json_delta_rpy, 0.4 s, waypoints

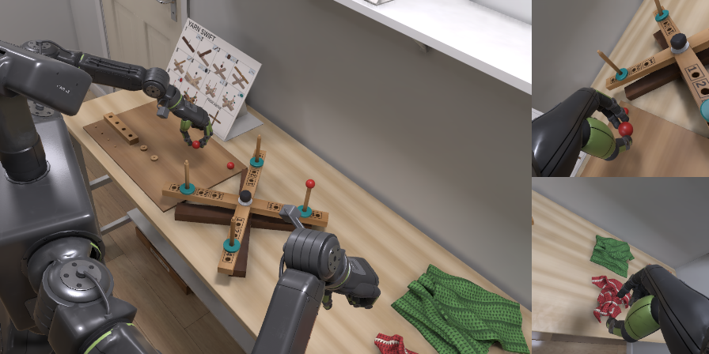R 460 -341 320, -1 0 -100, 100 -4 -1, 22, tips 15 21 124, 15 73 125, 7 44 74, -9 40 66, -21 39 59. L 448 366 153, 0 1 -100, -95 32 0, 18, tips 15 -30 124, 24 -64 126, 6 -62 125, -10 -42 56, -22 -42 51. Base. Camera 74 -659 1023, 39 63 -67, 89 -45 9

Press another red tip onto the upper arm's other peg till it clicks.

{"right": {"position": {"x": 0.3, "y": 0.0, "z": -0.1}, "rotation": {"roll": 0.1, "pitch": 0.0, "yaw": 0.0}, "thumb": {"thumb_x": 0.6, "thumb_y": 0.3, "thumb_z": 0.0}, "index": {"index_x": -0.1, "index_y": 0.2, "index_z": 0.0}, "middle": {"middle_x": 0.0, "middle_y": 0.1, "middle_z": -0.1}, "ring": {"ring_x": 0.0, "ring_y": 0.0, "ring_z": 0.1}, "little": {"little_x": -0.2, "little_y": 0.1, "little_z": -0.6}}, "left": {"position": {"x": -23.6, "y": -36.7, "z": 84.8}, "rotation": {"roll": -0.2, "pitch": 0.2, "yaw": -10.2}, "grip": 0.03, "thumb": {"thumb_x": 1.8, "thumb_y": -10.1, "thumb_z": -2.8}, "index": {"index_x": -1.2, "index_y": 6.4, "index_z": -1.7}, "middle": {"middle_x": -0.5, "middle_y": 2.5, "middle_z": -1.5}, "ring": {"ring_x": 0.3, "ring_y": -0.8, "ring_z": -0.7}, "little": {"little_x": 0.4, "little_y": 0.0, "little_z": 0.4}}, "base": {"forward": 0.0, "left": -0.1, "turn_left": 0.0}}
